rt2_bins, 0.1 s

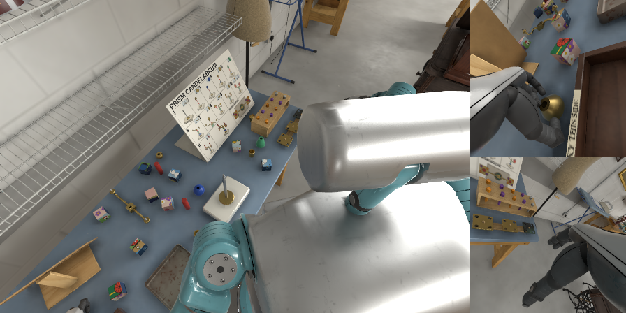R 479 -316 201, 0 0 -100, 100 0 0, 96, tips 15 -12 123, 21 106 124, 4 106 125. L 59 684 7, 0 5 -100, -100 3 0, 34, tips 15 -13 109, 15 -80 110, 6 -44 74. Base. Camera -28 220 875, 55 -10 -83, -22 -97 -3

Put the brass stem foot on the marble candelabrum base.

0 128 128 128 128 128 128 0 128 128 128 128 128 128 128 128 128 128 128 126 128 128 128 166 128 128 128 128 128 128 128 128 128 128 128 128
